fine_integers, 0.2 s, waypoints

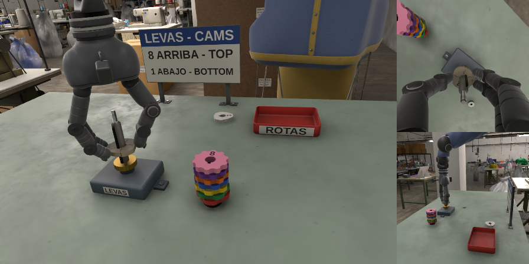R 887 -77 91, 0 0 -100, 79 -61 0, 42, tips 0 -33 176, 15 30 178, -15 34 178. Camera 1140 293 315, -70 -54 -46, -58 81 -8
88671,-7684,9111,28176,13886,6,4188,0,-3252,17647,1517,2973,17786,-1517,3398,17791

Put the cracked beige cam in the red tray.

88714,-7659,9559,28194,13879,-13,2701,0,-2006,17329,1517,2031,17580,-1517,2446,17593
